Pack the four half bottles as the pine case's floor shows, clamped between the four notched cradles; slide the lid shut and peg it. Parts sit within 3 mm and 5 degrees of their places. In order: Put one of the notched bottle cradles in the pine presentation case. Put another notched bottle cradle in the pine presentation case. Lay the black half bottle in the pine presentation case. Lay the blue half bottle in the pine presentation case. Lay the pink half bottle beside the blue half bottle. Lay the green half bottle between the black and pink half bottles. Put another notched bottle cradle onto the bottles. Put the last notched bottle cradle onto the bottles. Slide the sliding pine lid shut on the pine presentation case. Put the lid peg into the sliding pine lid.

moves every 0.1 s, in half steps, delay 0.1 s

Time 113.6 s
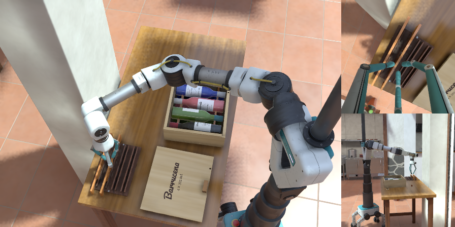C558 R421880427500600500598500478025t500481700i516509699m484510699e496790475

hold
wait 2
R501506497
R503516497
R503530497
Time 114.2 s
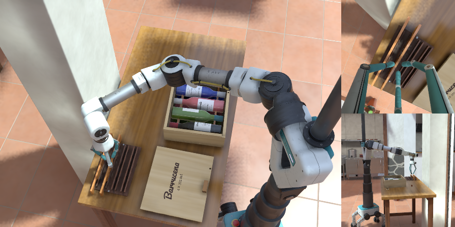C558 R421881427500600500597500478025t500481700i516509699m484510699e495790474

R503536497
R504540499
R504538499
R502532499
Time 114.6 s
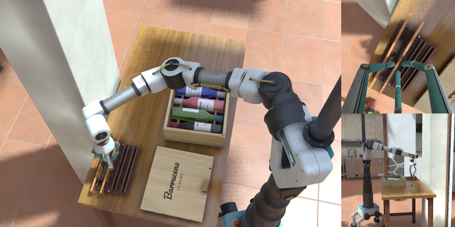C558 R421887427500600500597500478025t500481700i516509699m484510699e495793473

R504522499
R504512499
hold
hold
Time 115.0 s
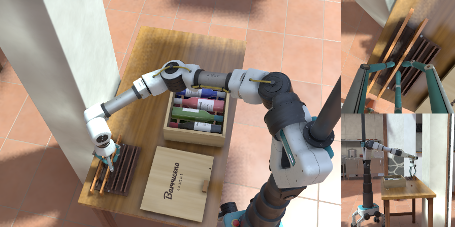C558 R421891427500600500597500478025t500481700i516509699m484510699e496794472

Rt500503500i499499500m502499500
Rt500505500i497498500m503498500
Rt500505500m504498500
Rt500505500i497498500m503498500
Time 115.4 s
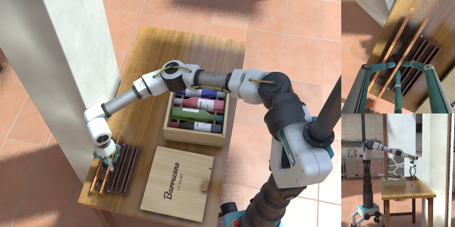C558 R421891427500600500597500478018t500486700i513508699m486508699e496795472

Rt500505500i497498500m503498500
Rt500505500i497498500m503498500
Rt500500499i501500500m504498500
Rt500499499i501500500m504497500
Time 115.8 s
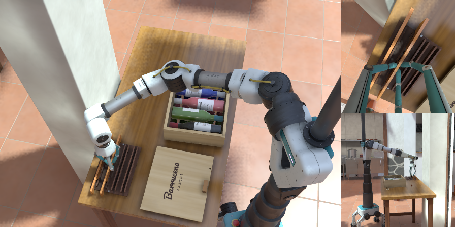C558 R421891427500600500597500478012t500489700i511507699m489507700e496794472

Rm504497500
Rt500502500i499499500m501499500
Rt500518494i480488492m518488491
Rt500533485i462478479m536478478
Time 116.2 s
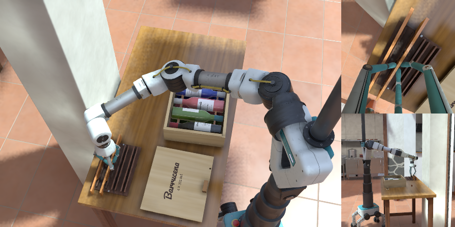C558 R421891427500600500597500478007t500489699i508506698m494506699e496795472

Rt500542477i455472469m545471467
Ri460473471m541471469
Rt500539480i457472470m544471468
hold
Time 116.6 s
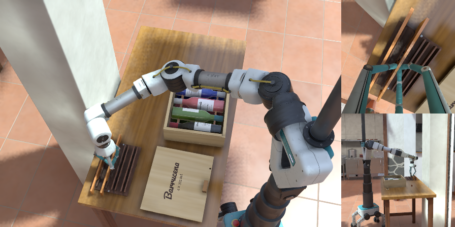C558 R421891427500600500597500478002t500492697i504506697m497506697e496795472

hold
R501480497
R504460499500498500500
R506440500501490502500
R510428503504480505500
